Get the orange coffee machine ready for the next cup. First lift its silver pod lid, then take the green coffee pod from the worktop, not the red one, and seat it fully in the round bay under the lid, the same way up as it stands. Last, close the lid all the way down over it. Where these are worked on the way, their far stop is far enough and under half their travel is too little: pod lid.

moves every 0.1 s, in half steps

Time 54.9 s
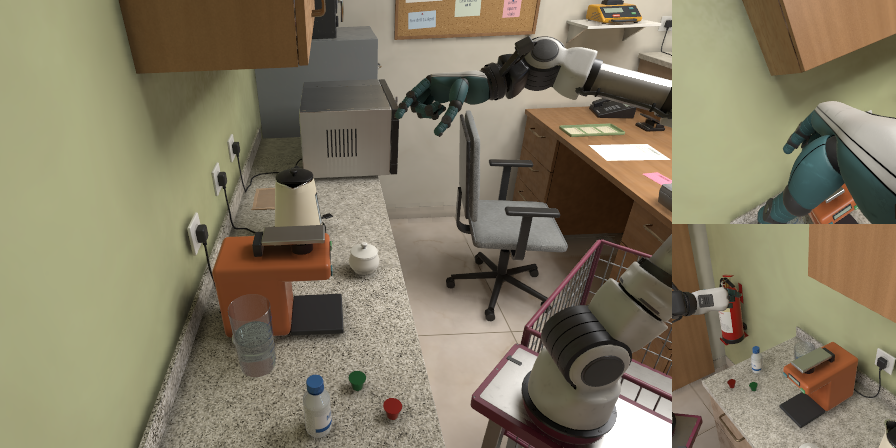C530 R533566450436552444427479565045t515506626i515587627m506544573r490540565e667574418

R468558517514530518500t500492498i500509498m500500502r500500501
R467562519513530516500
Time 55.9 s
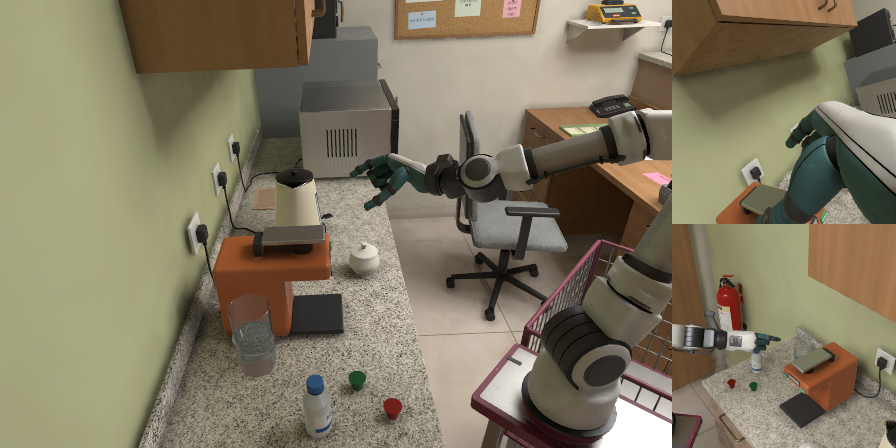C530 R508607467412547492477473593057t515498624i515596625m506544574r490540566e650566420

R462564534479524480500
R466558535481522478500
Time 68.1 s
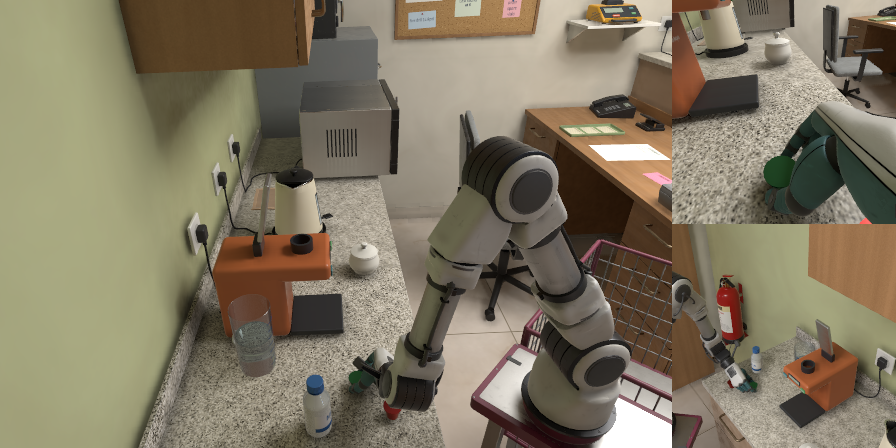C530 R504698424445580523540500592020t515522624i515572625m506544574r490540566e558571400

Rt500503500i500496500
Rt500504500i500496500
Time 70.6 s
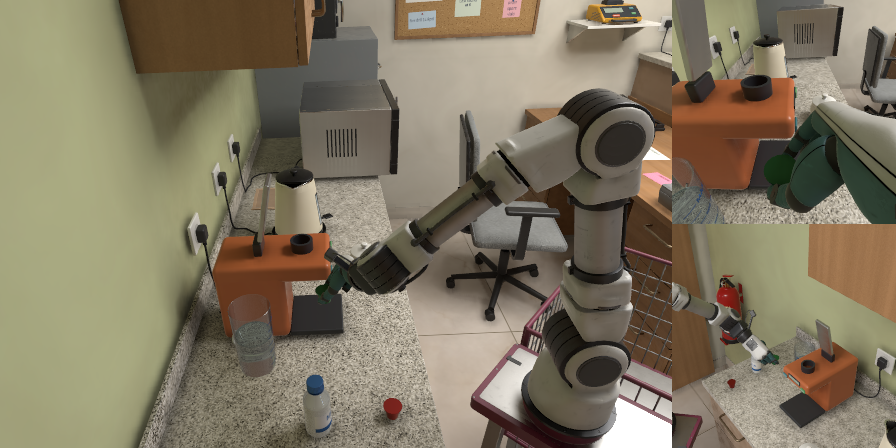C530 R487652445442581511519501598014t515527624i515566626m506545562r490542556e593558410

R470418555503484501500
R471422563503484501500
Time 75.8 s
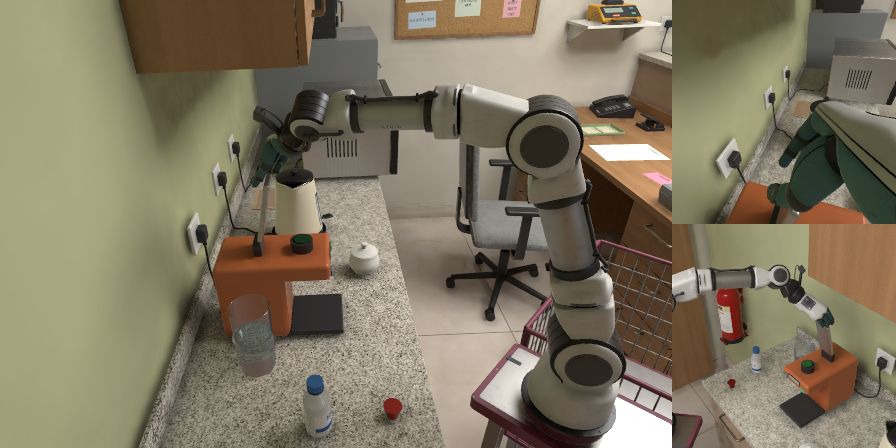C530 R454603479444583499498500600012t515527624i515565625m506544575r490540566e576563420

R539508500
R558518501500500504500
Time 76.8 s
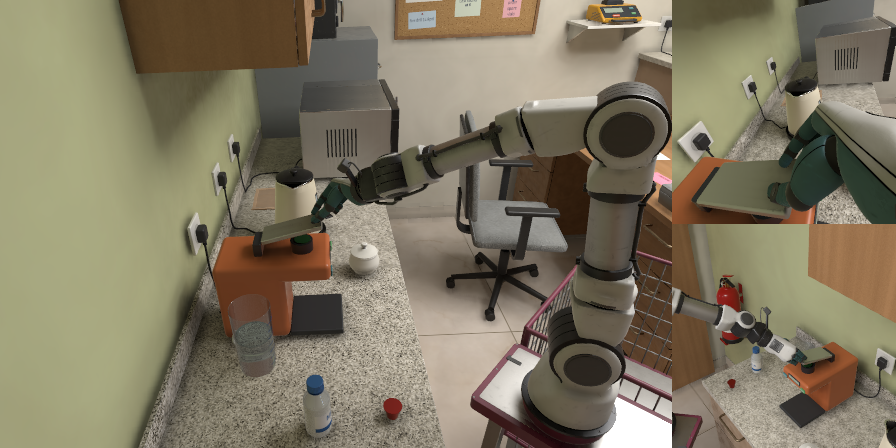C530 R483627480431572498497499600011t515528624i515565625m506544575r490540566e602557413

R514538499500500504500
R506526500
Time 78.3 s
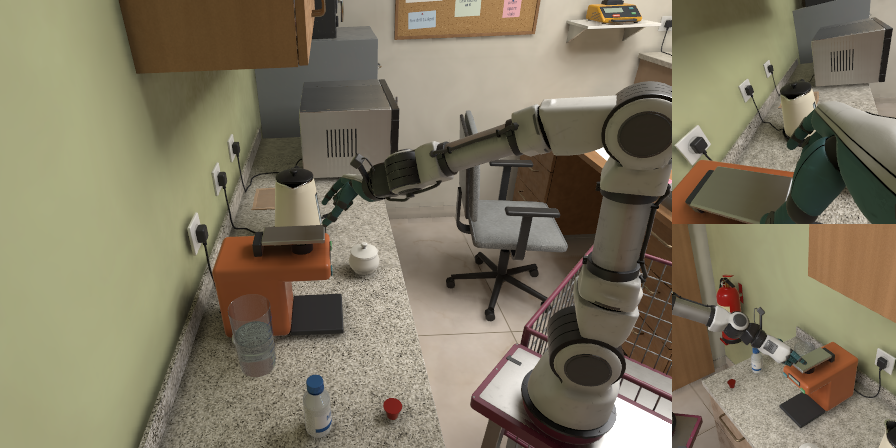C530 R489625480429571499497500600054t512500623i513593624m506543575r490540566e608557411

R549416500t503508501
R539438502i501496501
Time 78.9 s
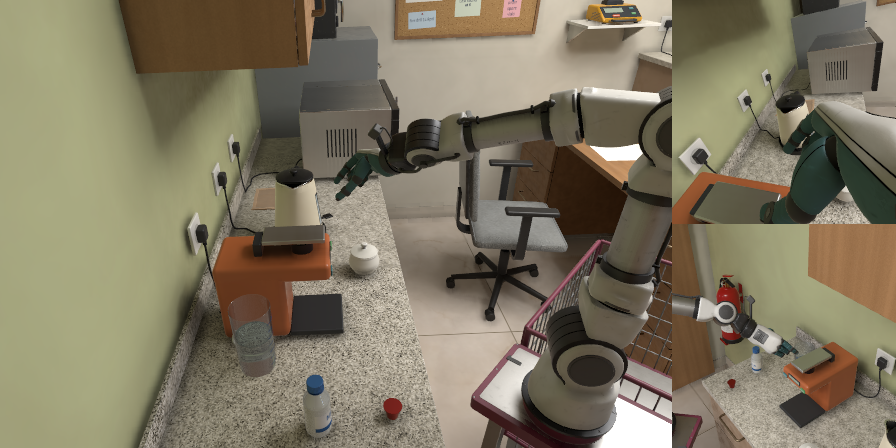C530 R497611480429571498497500600042t515508624i515586626m506543575r490540566e620557409

hold
hold
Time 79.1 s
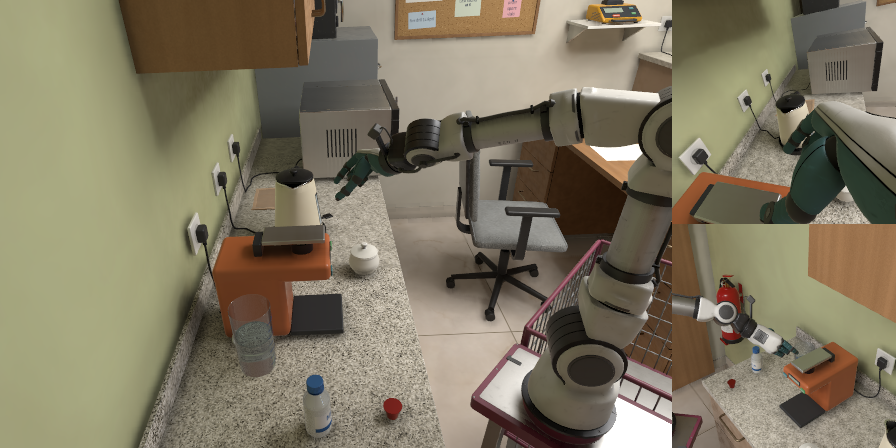C530 R497611480429571498497500600042t515508624i515586626m506543575r490540566e620557409

hold
hold
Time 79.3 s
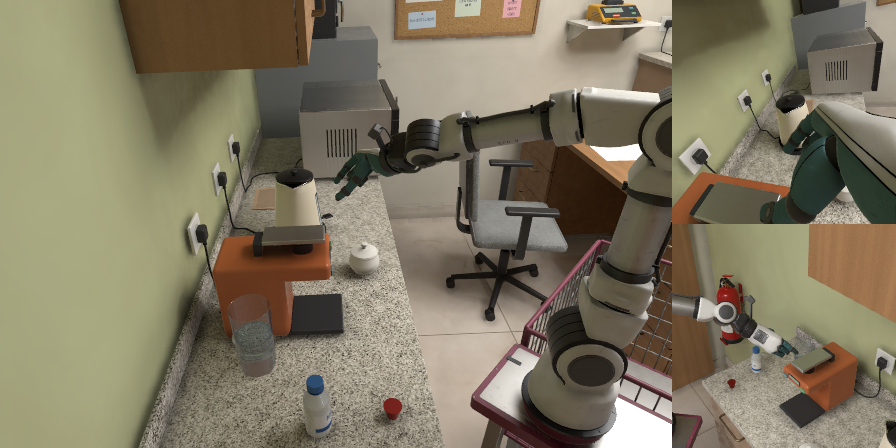C530 R497611480429571498497500600042t515508624i515586626m506543575r490540566e620557409

hold
hold
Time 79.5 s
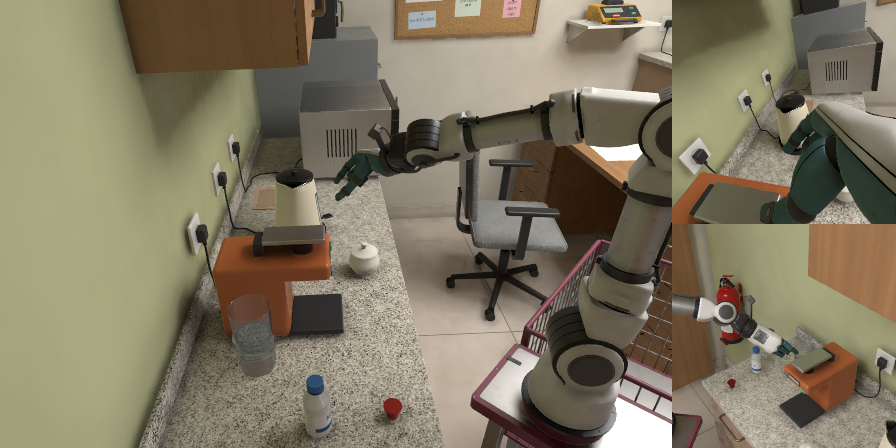C530 R497611480429571498497500600042t515508624i515586626m506543575r490540566e620557409

done
